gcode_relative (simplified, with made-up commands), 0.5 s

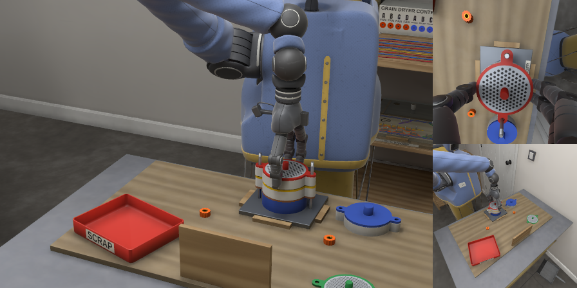R 559 -21 120, 1 0 -100, -97 24 -1, 101, tips 0 -64 176, 15 60 178, -15 59 178. Base. Camera 2094 103 874, -90 -17 -41, -18 98 -1

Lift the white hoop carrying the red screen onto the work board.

G91 G1 X0.1 Y-0.6 Z65.1 A0.0 B0.0 C0.0 S86.6
